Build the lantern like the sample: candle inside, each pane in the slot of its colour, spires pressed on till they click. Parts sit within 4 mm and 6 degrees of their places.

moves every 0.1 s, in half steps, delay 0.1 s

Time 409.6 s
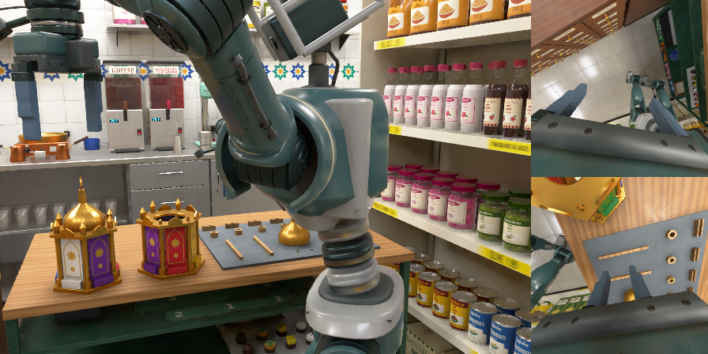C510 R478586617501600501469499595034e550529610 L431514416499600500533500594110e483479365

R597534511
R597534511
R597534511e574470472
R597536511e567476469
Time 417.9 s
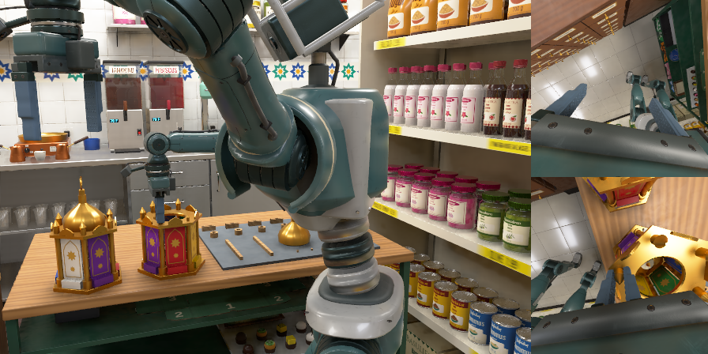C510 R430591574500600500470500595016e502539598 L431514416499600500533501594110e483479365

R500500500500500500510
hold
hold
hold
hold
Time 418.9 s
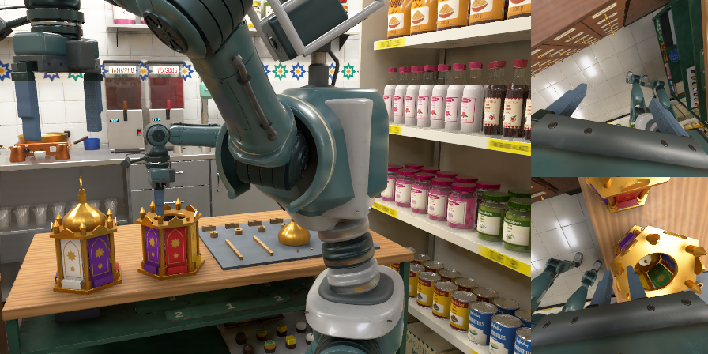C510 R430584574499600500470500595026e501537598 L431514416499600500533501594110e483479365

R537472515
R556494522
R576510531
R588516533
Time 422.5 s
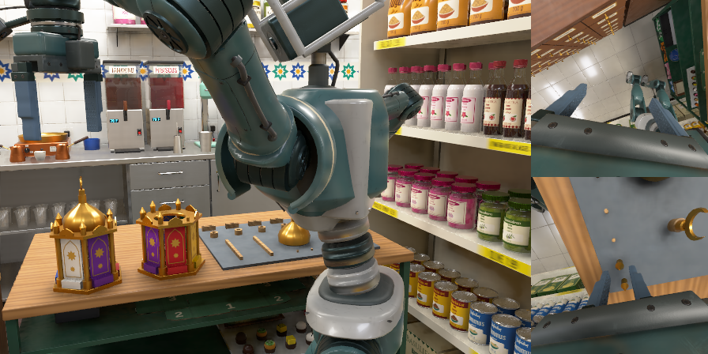C510 R577618630500600500469500595034e600511582 L431514416499600500533501594110e483479365

R497522501
R497526501
R500528500
R501528498
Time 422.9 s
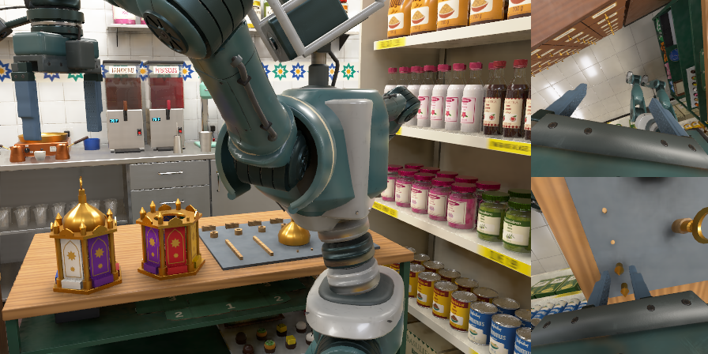C510 R577623631500600499469501595034e599513584 L431514416499600500533501594110e483479365

R500526500
R499520502
R500514500
R500508500
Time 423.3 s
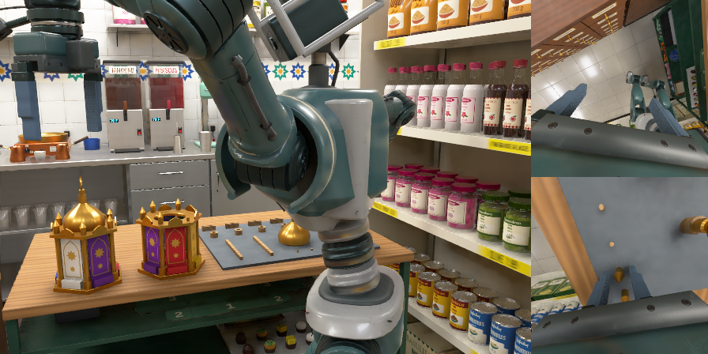C510 R577629631500600499469501595034e597516586 L431514416499600500533501594110e483479365

R500502500
hold
R500500500500500500466
hold
hold
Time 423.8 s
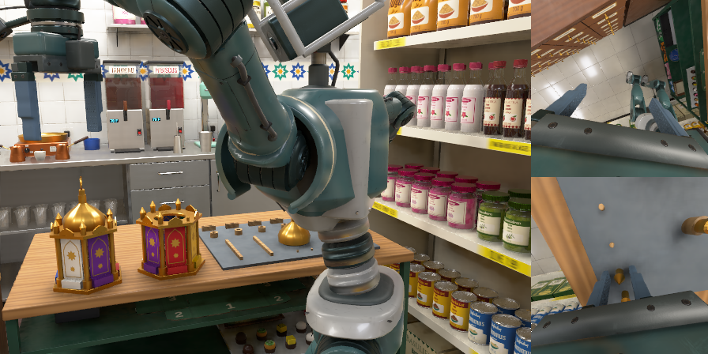C510 R577629630500600499469500595031e597516587 L431514416499600500533501594110e483479365

hold
hold
hold
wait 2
R500474500
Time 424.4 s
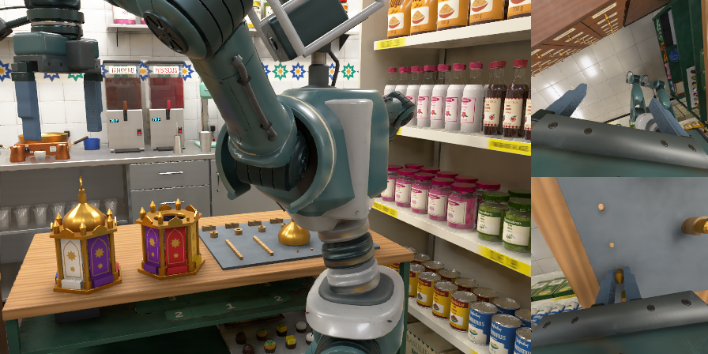C510 R577629630500600499469500595016e597516587 L431514416499600500534501594110e483479365

R494450498
R477446493500502500500
R457454489500504500500
R437460485498508499500
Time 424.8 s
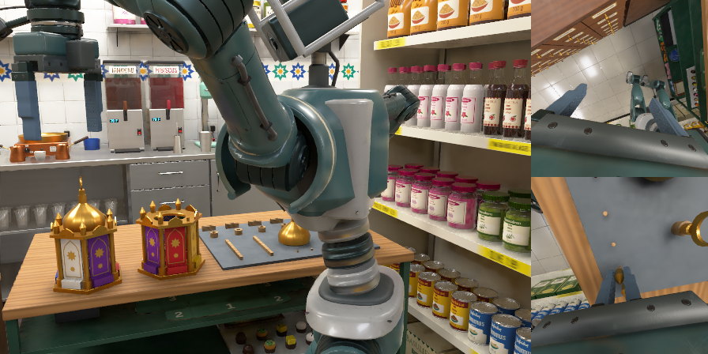C510 R573619630500600500470500596016e599510583 L431514415499600500533501594110e483479365

R419460481500514500500
R410462477500518500500e487490510
R408466476499520502500
R403468478499522502500
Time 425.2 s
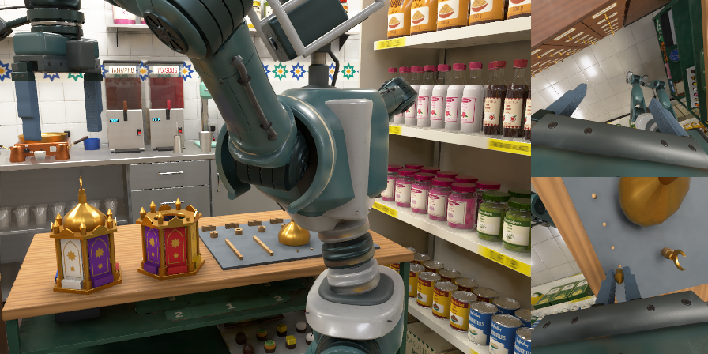C510 R558612626501600500479500598016e597507585 L431514416499600500533501594110e483479365

R404470476500524500500
R404472476500526500500
R404472476500528500500
R404474476499530502500
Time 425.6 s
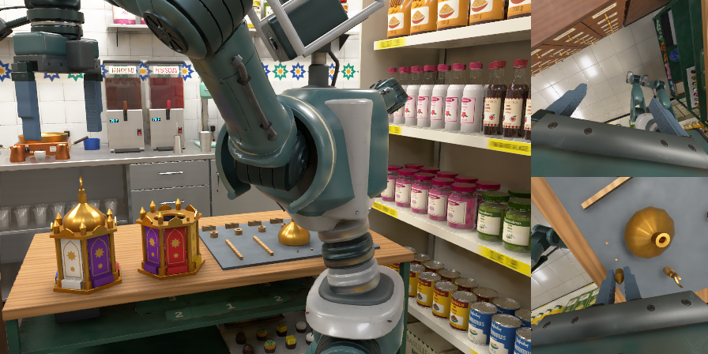C510 R537605621500600500497500600016e591508590 L431514416499600500533501594110e483479365

R404474476499530502500e460534536
R402474476500530500500e452540539
R401476478500530500500e445540540
R401476478499530502500e439540538
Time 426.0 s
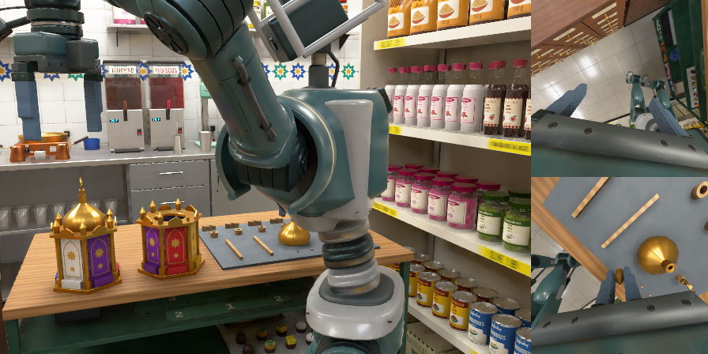C510 R515599615500600500520500598016e583514598 L431514416499600500533501594110e483480365

R404476476499530502500
R404476476500530500500
R404476476500528500500
R401474478500526500500
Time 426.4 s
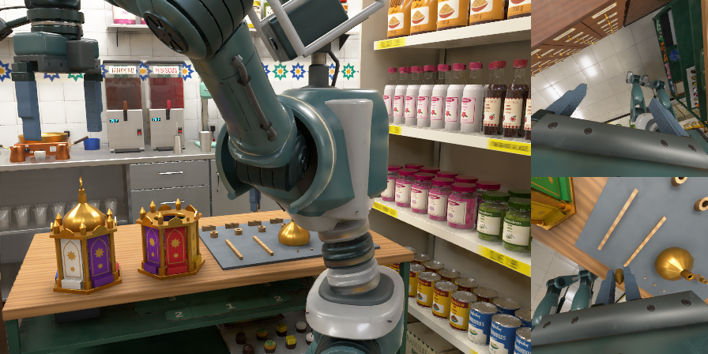C510 R494593610500600500542500591016e568523606 L431514416499600500534501594110e483479365

R401474478500526500500
R404476476500524500500
R404476476502520501500
R410478477501516503500e410512498
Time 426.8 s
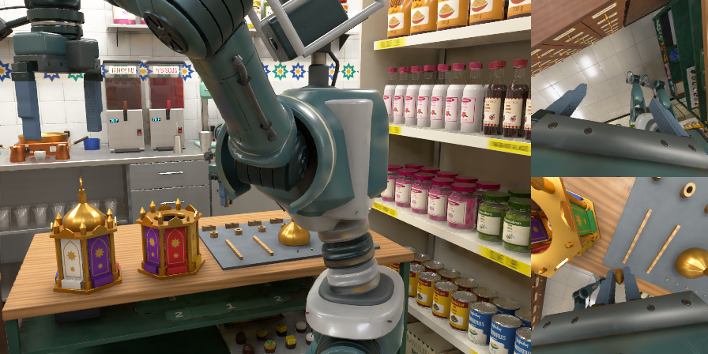C510 R472587605500600500559500581016e547532610 L431514416499600500534501594110e483479365

R419480481499512502500
R439484486500508500500
R457490489500506500500
R479494494
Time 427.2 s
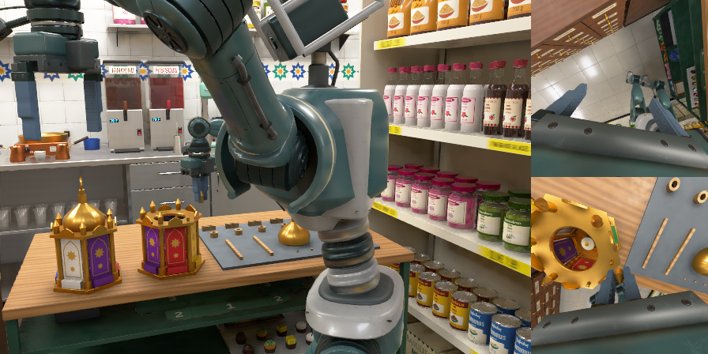C510 R454583601500600500567500575016e529534609 L431514416499600500533501594110e483479365

hold
R500500500
hold
hold
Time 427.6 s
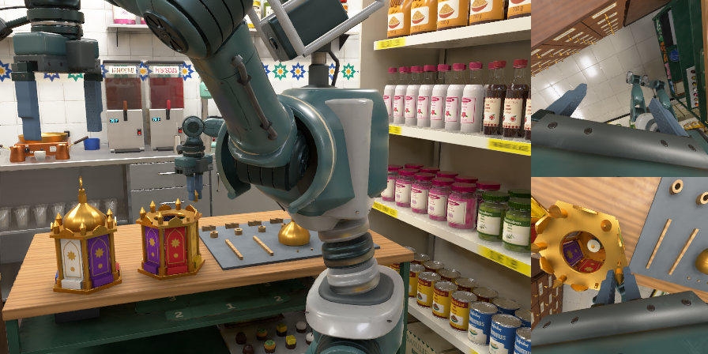C510 R452582600500600500568500574016e526535608 L431514416499600500533501594110e483479365

R500500500
R500506500
R498516499
R498524499
R500524500
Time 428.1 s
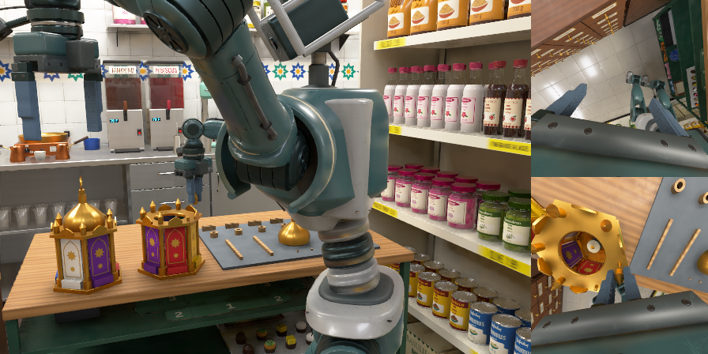C510 R451584600500600500568500574016e526535608 L431514416499600500533501594110e483479365

R500522500
R500518500
R500518500
R500518500
